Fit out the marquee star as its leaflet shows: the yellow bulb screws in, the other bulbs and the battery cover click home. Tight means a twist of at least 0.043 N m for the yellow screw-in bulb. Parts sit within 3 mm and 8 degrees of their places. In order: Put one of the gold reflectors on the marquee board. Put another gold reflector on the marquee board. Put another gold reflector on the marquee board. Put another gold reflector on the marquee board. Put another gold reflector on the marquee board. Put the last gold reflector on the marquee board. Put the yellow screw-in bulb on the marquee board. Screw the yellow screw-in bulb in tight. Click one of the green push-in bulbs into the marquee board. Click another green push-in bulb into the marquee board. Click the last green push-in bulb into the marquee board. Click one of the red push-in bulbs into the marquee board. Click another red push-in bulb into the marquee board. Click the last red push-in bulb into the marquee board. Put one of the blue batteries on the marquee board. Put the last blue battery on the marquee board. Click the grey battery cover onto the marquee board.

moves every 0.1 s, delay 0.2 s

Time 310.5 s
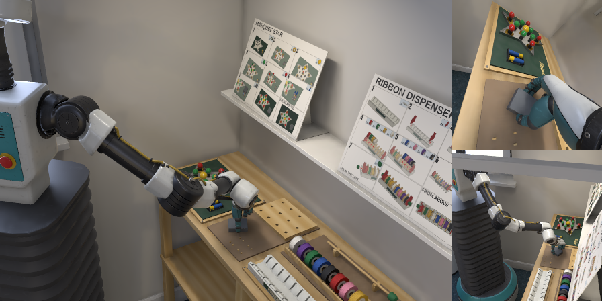C529 R513780626500600500498500600048t515515624i524578625m506578625r490540562l479540556e470695546

Rr500501497l500500498
hold
Rr500501497l500501498
hold
R499498501
Rr500501499
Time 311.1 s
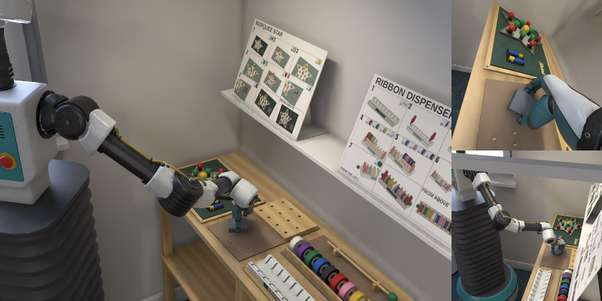C529 R513780626500600500498500600048t515515624i524578625m507578625r490541558l479541552e470695546

hold
hold
R498493500
R498487501500499500500
R497476503500496500500
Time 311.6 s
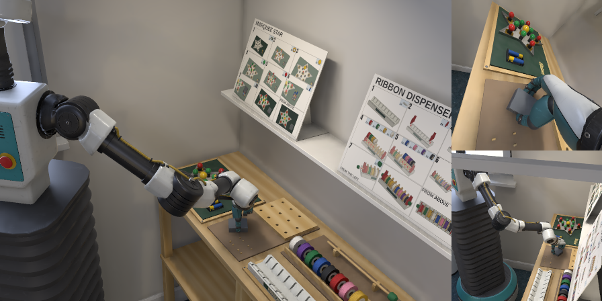C529 R513780626500600500498500600048t515515624i524578625m507578625r490542556l478541551e470695547

R493471507500492500500
R482474523499486500500
R470485539499481500500
R462493550500479500500
